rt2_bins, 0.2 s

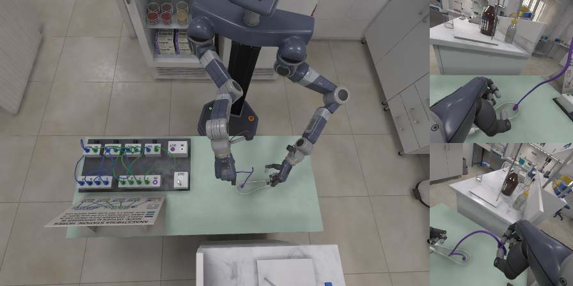R 655 80 1081, -7 20 -98, 94 34 0, 3, tips 18 34 106, 19 58 108, 6 45 63, -10 43 55, -22 42 50. L 569 253 870, 21 -75 -62, -96 -27 0, 17, tips 17 -25 106, 17 -69 108, 6 -44 74, -10 -41 66, -22 -40 59. Base. Camera 879 27 1963, -36 -5 -93, -25 97 4

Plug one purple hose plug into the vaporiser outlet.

0 128 128 135 128 128 128 255 128 128 128 128 128 128 128 128 128 128 128 128 128 128 128 142 117 109 128 128 128 210 128 128 128 128 128 128 128 128 128 128 128 128 128 128 128 128 128 128
